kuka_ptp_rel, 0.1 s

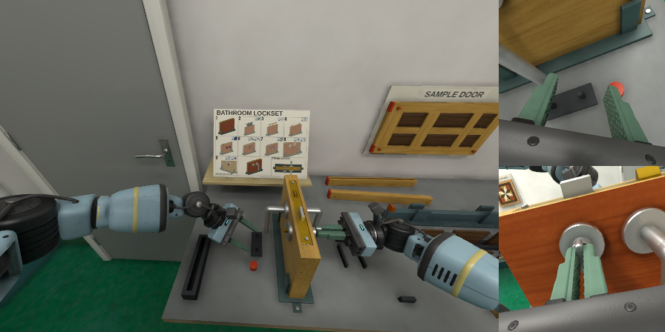R joints 57 55 -63 86 -17 62 -107, 455 -187 991, 1 100 -1, 100 -1 0, 7. L joints 93 33 -103 92 -60 35 -90, 473 14 923, -3 -73 -68, -82 41 -40, 52. Torso joints 490. Base. Head 2 35. Camera 138 4 1431, 82 3 -57, 3 -100 0

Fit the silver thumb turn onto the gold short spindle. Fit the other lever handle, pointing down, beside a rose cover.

R: GRIP(0.4)
L: PTP_REL {A1 2.90, A2 -2.92, A3 -2.90, A4 0.32, A5 -3.82, A6 2.29, A7 2.15}
